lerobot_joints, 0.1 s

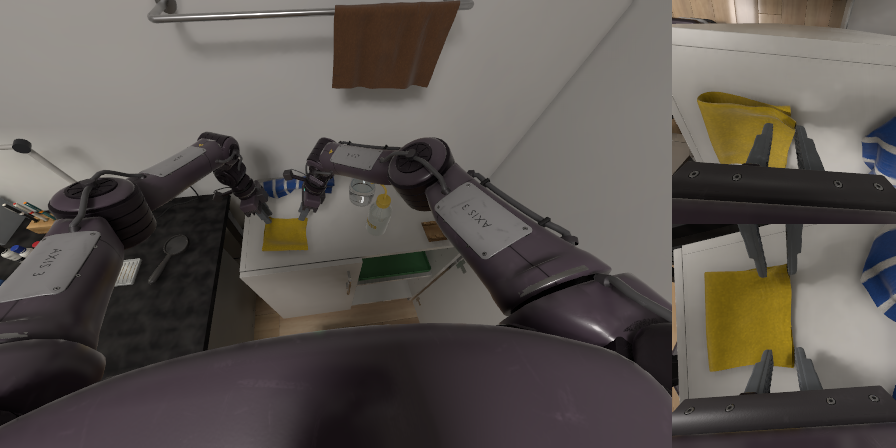R joints 80 -6 -127 36 -39 40 64, 592 59 395, -10 41 -91, 99 -1 -11, 26. L joints 76 19 -99 39 -71 18 22, 593 178 394, -11 -26 -96, 99 0 -11, 26. Torso joints 790. Base. Camera 128 -6 1038, 53 -6 -84, -11 -99 0
{"right_j1.pos": 80.5, "right_j2.pos": -6.2, "right_j3.pos": -127.0, "right_j4.pos": 36.0, "right_j5.pos": -39.4, "right_j6.pos": 40.0, "right_j7.pos": 63.6, "right_grip.pos": 24, "left_j1.pos": 75.5, "left_j2.pos": 19.3, "left_j3.pos": -98.9, "left_j4.pos": 39.5, "left_j5.pos": -70.7, "left_j6.pos": 17.7, "left_j7.pos": 22.0, "left_grip.pos": 24, "t1.pos": 790.4, "forward.pos": 0.0, "left.pos": 0.0, "turn_left.pos": 0.0}

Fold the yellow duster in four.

{"right_j1.pos": 80.6, "right_j2.pos": -6.0, "right_j3.pos": -126.9, "right_j4.pos": 36.1, "right_j5.pos": -39.4, "right_j6.pos": 40.0, "right_j7.pos": 63.5, "right_grip.pos": 24, "left_j1.pos": 75.8, "left_j2.pos": 19.0, "left_j3.pos": -99.1, "left_j4.pos": 39.0, "left_j5.pos": -70.9, "left_j6.pos": 18.0, "left_j7.pos": 21.9, "left_grip.pos": 24, "t1.pos": 790.3, "forward.pos": 0.1, "left.pos": 0.0, "turn_left.pos": 0.0}
